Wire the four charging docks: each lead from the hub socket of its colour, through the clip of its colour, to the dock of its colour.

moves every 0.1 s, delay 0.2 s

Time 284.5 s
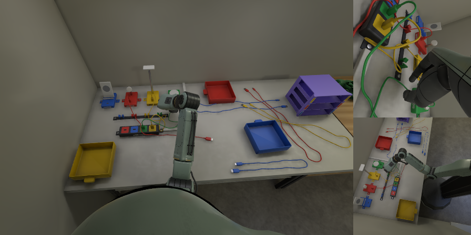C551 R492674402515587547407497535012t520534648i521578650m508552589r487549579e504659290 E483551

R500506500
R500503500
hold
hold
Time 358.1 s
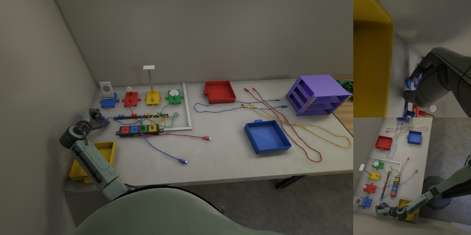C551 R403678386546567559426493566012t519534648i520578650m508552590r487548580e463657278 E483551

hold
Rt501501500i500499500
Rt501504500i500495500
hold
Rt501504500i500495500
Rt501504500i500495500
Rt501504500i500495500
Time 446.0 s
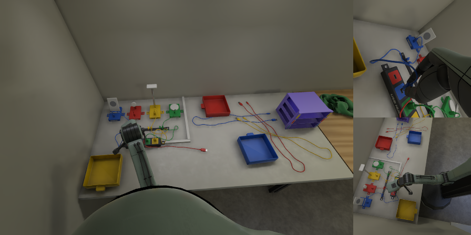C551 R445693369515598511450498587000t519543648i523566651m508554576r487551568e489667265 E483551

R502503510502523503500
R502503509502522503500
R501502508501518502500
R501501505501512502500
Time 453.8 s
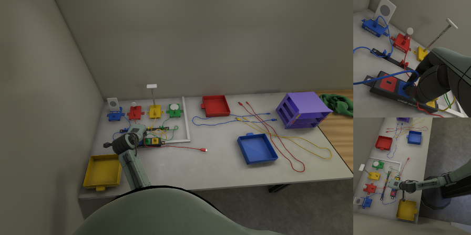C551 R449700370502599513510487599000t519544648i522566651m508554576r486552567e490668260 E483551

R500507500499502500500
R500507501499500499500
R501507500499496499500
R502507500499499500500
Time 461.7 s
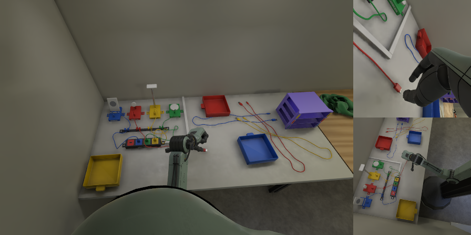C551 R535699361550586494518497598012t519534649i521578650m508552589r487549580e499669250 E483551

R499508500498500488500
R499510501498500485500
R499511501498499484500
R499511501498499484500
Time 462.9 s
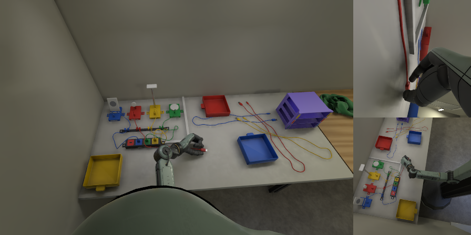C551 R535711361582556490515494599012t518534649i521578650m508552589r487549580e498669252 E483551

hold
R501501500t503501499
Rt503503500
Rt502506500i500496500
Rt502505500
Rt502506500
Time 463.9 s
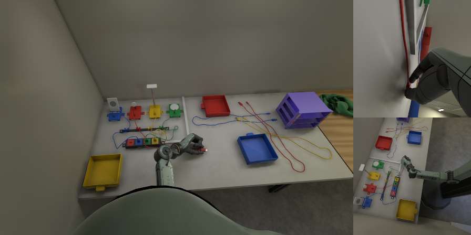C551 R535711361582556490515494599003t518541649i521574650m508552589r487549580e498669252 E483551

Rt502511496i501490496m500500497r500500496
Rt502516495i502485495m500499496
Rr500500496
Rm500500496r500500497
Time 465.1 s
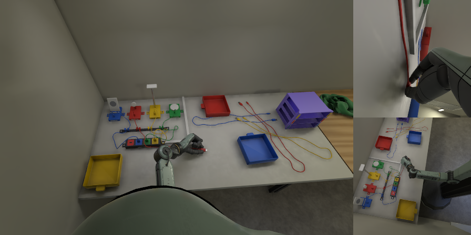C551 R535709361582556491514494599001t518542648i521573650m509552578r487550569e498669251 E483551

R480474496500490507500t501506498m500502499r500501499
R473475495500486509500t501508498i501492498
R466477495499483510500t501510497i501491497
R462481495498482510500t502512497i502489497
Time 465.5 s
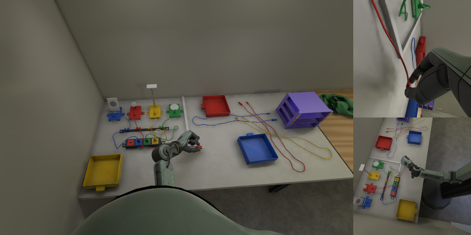C551 R526699360576565503499495600003t518541648i521573650m509554576r486551568e499669243 E483551

R460483495498481509500t502513496i502487496
R460484496498480509500t502515496i502486496
R462487496497480508500t502514496i502486495
R464489497496480507500
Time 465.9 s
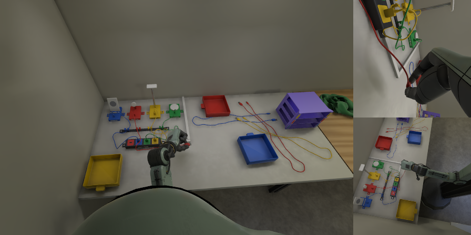C551 R508691358562575522471496596002t518542648i521573650m509554576r486551568e500669237 E483551

R464490497496479506500
R464490498496479506500
R465491498496479507500
R465492499496479506500
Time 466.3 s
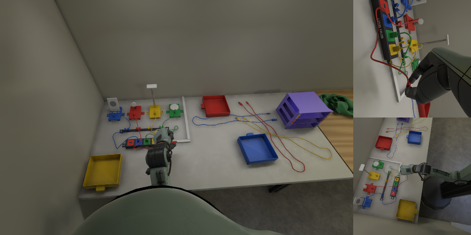C551 R491687357546582535443498582002t518542648i521572650m509554576r486551568e500669236 E483551

R467493502497478504500
R468495504497478503500
R469496505497478503500
R469497506497478502500
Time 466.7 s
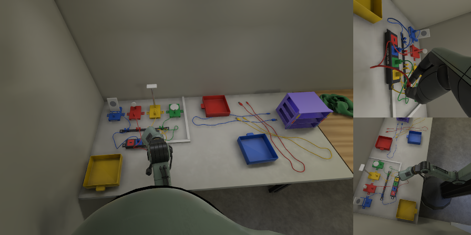C551 R475683358528586543419497559002t518542648i521572650m509554576r486551568e499669242 E483551

R470497508497478502500
R472498510498478502500
R477498516499478501500
R482499522500478501500
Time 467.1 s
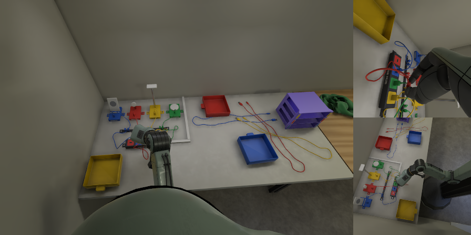C551 R461682361511587547404497528002t518542648i521572650m509554576r486551568e497669254 E483551

R486500526501478501500
R487501528501478501500
R485502526502479501500
R482504522504479501500
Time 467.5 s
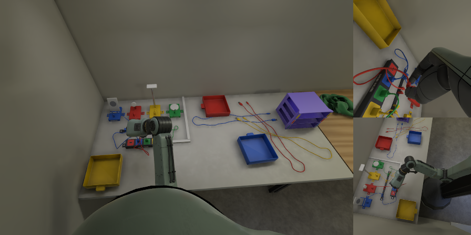C551 R453682372494587549400496494002t518542648i521572650m509554576r486551568e496665272 E483551

R478508517505479501500
R474510513507480502500
R473512510508480504500
R474515506508481504500
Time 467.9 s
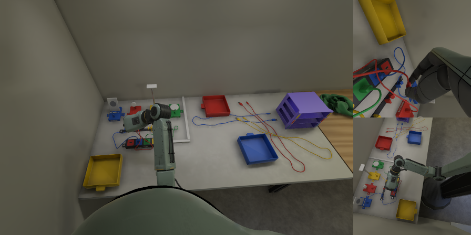C551 R442685380476582551407496462002t518542648i521572650m509554576r486551568e493661285 E483551

R476519498509482506500
R477522491510483507500
R482520489509486506500
R487515491506490505500t503513496i502488496
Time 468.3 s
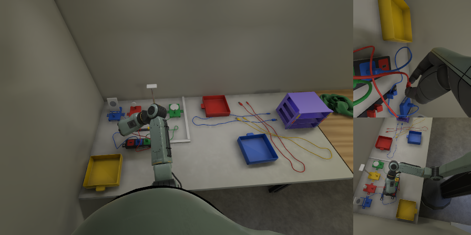C551 R430693380454572552422496437002t518542648i521572650m509554576r486551568e492659288 E483551

R493508495503495503500t502511497i501490497
Rt502506498i501494498m500500499r500501499
Ri501495499
Rm499500500r500500501
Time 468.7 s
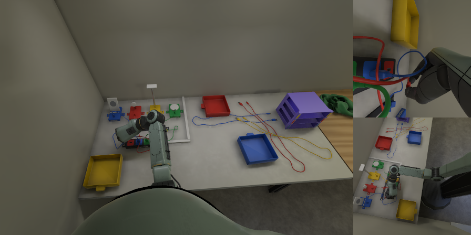C551 R426697377446567551429496430003t518542648i521573650m509554576r486552568e491660287 E483551

hold
hold
R502505499501499501500
R504511497503498502500
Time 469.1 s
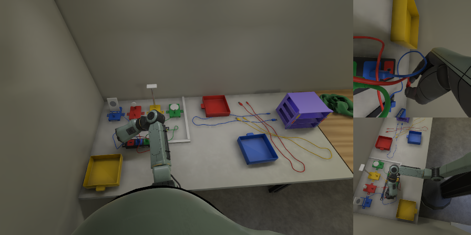C551 R426697377446567551429496430003t519542648i522574650m508554576r487552568e491660288 E483551

R504515495504498503500
R504516496503498503500
R503512498502499502500
R501509499t501507499i500493498m501500501
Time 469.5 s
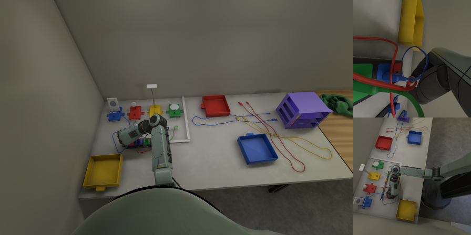C551 R427702376442562553431497428003t519542648i522574650m508554576r486552568e492661286 E483551

R500508500t502508498i501491497r500500499
R499508500500500500500t502510497i501489497
R499508500501500500500t502512496i502488496
R500508499t502514496i502487496m500500499
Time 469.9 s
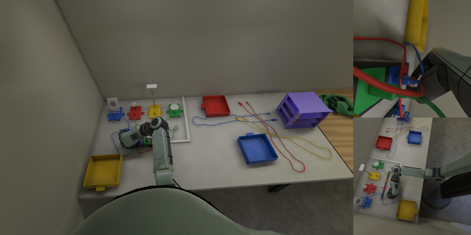C551 R428705376443562554431498428002t518542648i521573650m509554577r487552568e492661285 E483551

R500509499501499501500t503515495i502485495
R500509499501499500500
R499505500
R498498501
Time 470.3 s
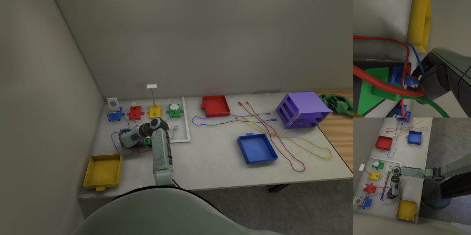C551 R428706376444562555431501428002t516543648i521573650m509554576r487552568e492661285 E483551

R498489501498502501500
R498481501496505499500
R500482500493509496500
R502488499491512494500t503510497i502490497
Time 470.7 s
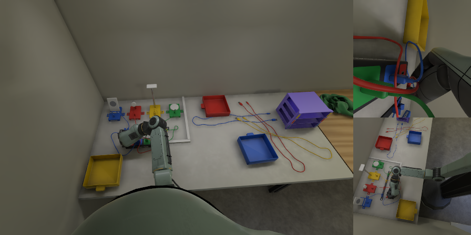C551 R428701376447565554428500431002t517542648i521573650m509554576r487552568e492661284 E483551

R502492499490512494500t503506499i501494499
R502493499489512494500
R503494500489513494500m499500501
R503495500488513495500t501507498r500500501
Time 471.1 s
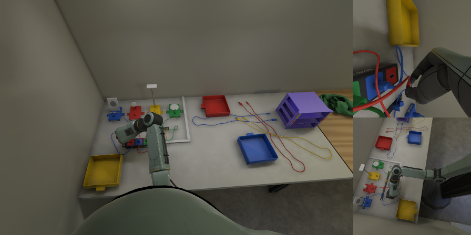C551 R429698375464578551416498445003t519542649i521573650m509554576r487552568e491661283 E483551

R503495500488512495500
R503495500488512496500
R504496500487513496500
R504497500487513497500
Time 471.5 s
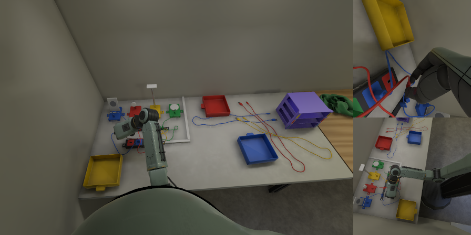C551 R431696375480589541407496463003t519542648i521573650m508554576r487552568e489660285 E483551

R504497501487512498500
R505498501487512498500
R505498500487512499500
R505499501488512500500
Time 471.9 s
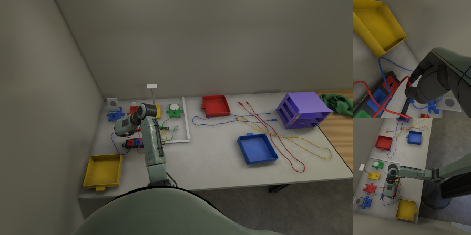C551 R434695375490596525402494483003t519542648i521573650m508554576r487552568e488659289 E483551

R504500501490510500500
R503500500492507500500
R502500500496504500500
hold
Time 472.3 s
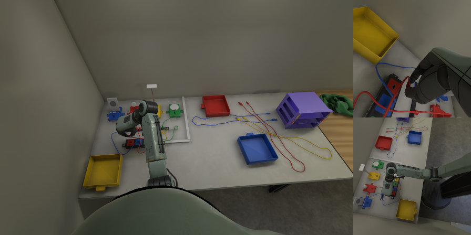C551 R436695374493599510400493500003t519542648i521573650m508554576r487552568e488657292 E483551

R500500500500500500500
hold
hold
R501500497497500501500
R502501493493500503500
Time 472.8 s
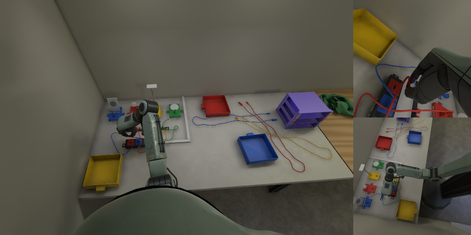C551 R436695374493599509400493501003t519542648i521573650m508554576r487552568e488657292 E483551

R503502490490500504500t500506498
R503503488489501505500
R502505490492501503500
R501506493496500501500
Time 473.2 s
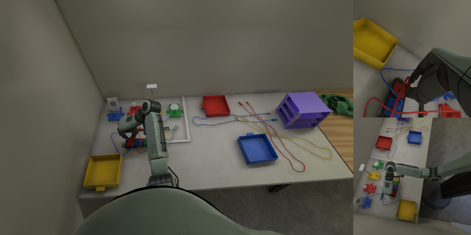C551 R437696370488599496401488503003t518542648i521573650m508554576r487552568e490657293 E483551

R500505496
R500504497
R500503499
hold
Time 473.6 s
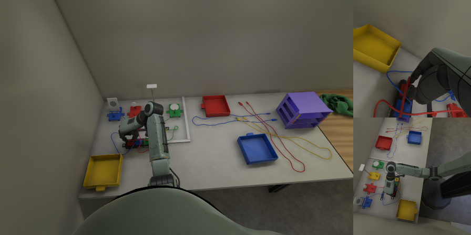C551 R437698367487599492401487503003t518542648i521573650m508554576r487552568e490657292 E483551

Rt503507499i501493498
hold
hold
hold
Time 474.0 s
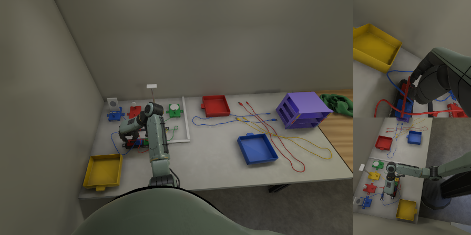C551 R437698367487599492401487503003t519541649i521573650m508554576r487552568e490657292 E483551

hold
R500502500t501509498i501492498
Rt501508498
R500502500t501509498
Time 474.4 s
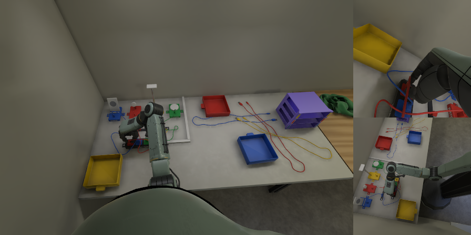C551 R437698367487599492401487503003t519542649i522573650m508554576r487552568e490657292 E483551

R500503499t501510497i501490497r500500499
R501503499t501512496i501488496
R502503499t502513496i502486496m500500499
Rt502514495i502485495
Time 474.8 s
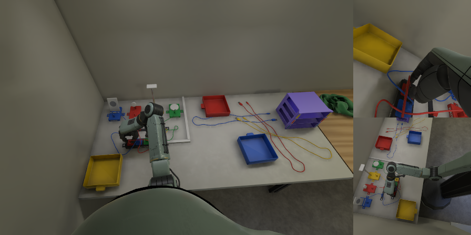C551 R437699367487599492401487503002t519543649i521573650m508554576r487552568e490657292 E483551

R501503500500501500500t503516495i503483495
R500503500503503499500
R500503501506503497500
R499503501508499496500
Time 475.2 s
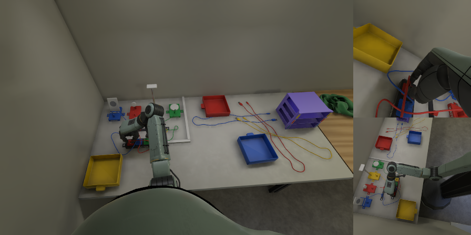C551 R437699367487599495401487505001t519543648i522573651m508554576r487552568e490658290 E483551

R498503502509496497500
R499503502509497497500
R499503502508501497500
R498504502508505496500
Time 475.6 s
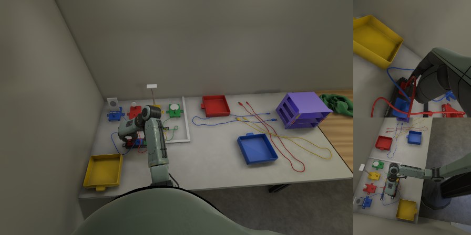C551 R437699368491599507400491500001t519543648i522573651m508554576r487552568e490660287 E483551

R498503501509506496500
R499503500509500498500
R500504500508495499500
R500504501505498500500
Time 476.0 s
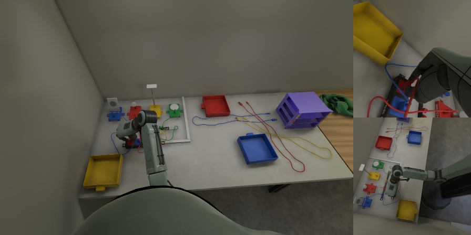C551 R437699369496598520400495504001t519543648i522573651m508554576r487552568e490663281 E483551

R500504501502502500500
hold
hold
hold
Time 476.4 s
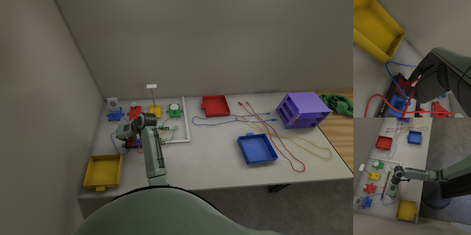C551 R436699369496597524400495503001t519543648i522573651m508554576r487552568e490663278 E483551

R500503501500499500500t502517494i502482493
R500504501500498500500t502518494i502481493
R501504502500497500500
R502504502500497500500
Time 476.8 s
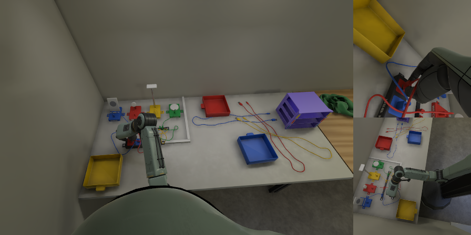C551 R436699369496597524400495502001t519543648i521573650m508554576r487552568e490663279 E483551

R502504502500500500500
R502504501500504500500
R502504500500502499500
R501504499500498499500
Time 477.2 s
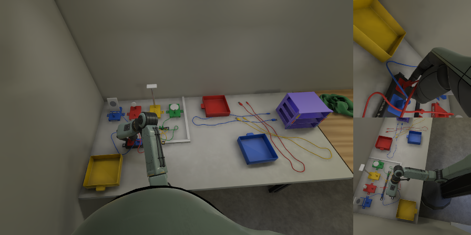C551 R437699370495597524400495502001t519543648i521573650m508554576r487552568e490663279 E483551

R500505500500496500500
R500505501500496500500
R500504501500501499500
R500504501500505499500
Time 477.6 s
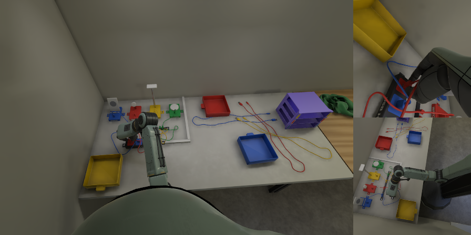C551 R437700370494597524400495497001t519543648i521573650m508554576r487552568e490663280 E483551

R501505501500502500500
R502505501500498500500
R502505500500501500500
R501505500500505500500
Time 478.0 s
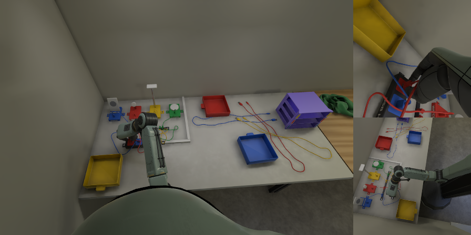C551 R437700370495597525400495500001t519543648i521573650m508554576r487552568e490663280 E483551

R501505499500502499500
R500505499499497499500
hold
R501506501
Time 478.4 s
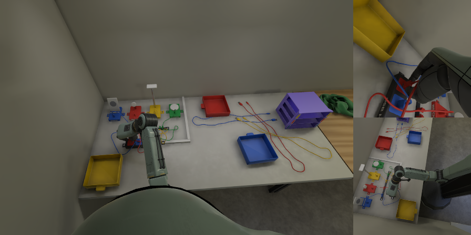C551 R437700370495597524400495501001t519543648i521573650m508554576r487552568e490663279 E483551

hold
R501505500
hold
hold
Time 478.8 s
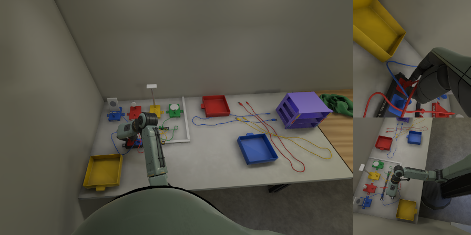C551 R437700370495597524400495501001t519543648i521573650m508554576r487552568e490663280 E483551

R500506500t504526490i505474490
R500506500500499499500t504530488i505471488
R500507500500497499500i505470487
R501508499500497500500
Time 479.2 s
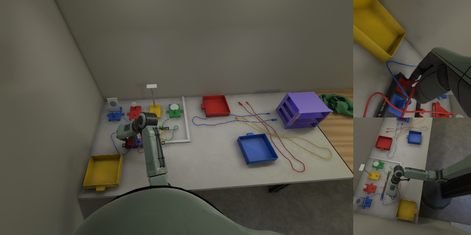C551 R437700370495597524400495500000t519544648i525573650m508554576r487552568e490663280 E483551

R502508498500500500500
R501508498499503499500
R501508499499501499500
R501509499
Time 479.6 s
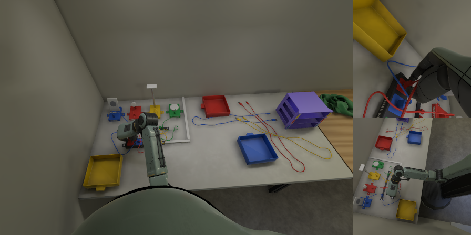C551 R437700370495597524400495500000t517544648i521573650m508554575r487552568e490663279 E483551

R500509499500501499500
R500510499499503499500
R500510499499501499500
R501510500499498499500
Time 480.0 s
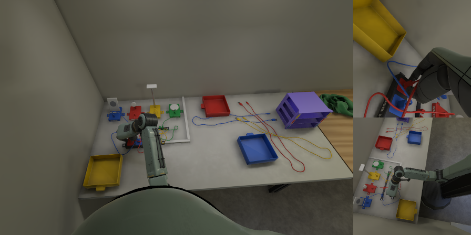C551 R436700370495597525400495502000t517544648i521573650m508554575r487552568e490663279 E483551

R501511500499501499500
R502511500499504500500
R502511498500501500500
R502509498500497499500
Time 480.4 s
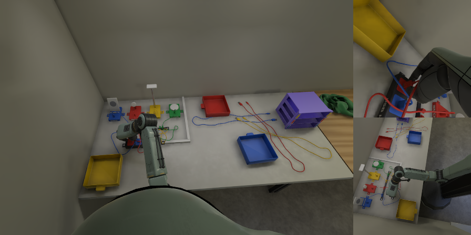C551 R437701370496597524400495504000t517544648i521573650m508554575r487552568e490663278 E483551

R502509498499496499500
R501510498499496499500
R501510498499499499500
R501509499499502499500
